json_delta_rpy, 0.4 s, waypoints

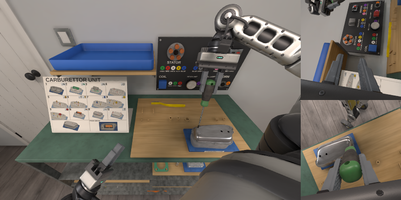R 271 -400 301, -23 23 -94, 69 73 1, 32. L 330 -56 139, 30 -91 30, 31 -20 -93, 30. Base. Head -33 40. Camera 111 -46 523, 64 -42 -64, -54 -84 0

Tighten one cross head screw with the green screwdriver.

{"right": {"position": {"x": -37.1, "y": 17.4, "z": -0.3}, "rotation": {"roll": -9.5, "pitch": -10.5, "yaw": 39.3}, "grip": 0.20}, "left": {"position": {"x": 0.4, "y": 0.2, "z": 1.9}, "rotation": {"roll": -0.1, "pitch": -0.1, "yaw": 0.1}}, "base": {"forward": 0.1, "left": 0.0, "turn_left": 0.0}}
